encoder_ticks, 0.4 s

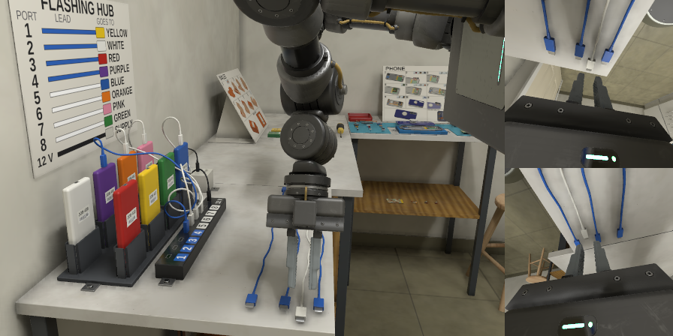R joints 101 27 -132 127 -76 -10 -81, 393 -335 60, -1 -38 -93, 100 -6 1, 19. L joints 101 1 -131 116 -72 1 -73, 411 190 56, 2 41 -91, -100 5 0, 19. Torso joints 691. Base. Camera 416 777 394, 11 -95 -28, -99 -11 0
3200,2360,544,3490,1182,1933,1131,19,3203,2057,563,3371,1227,2061,1219,19,691,0,0,2048

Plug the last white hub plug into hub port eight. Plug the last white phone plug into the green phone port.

3194,2326,517,3486,1179,1935,1149,19,3201,2056,562,3370,1227,2060,1219,19,692,0,0,2048
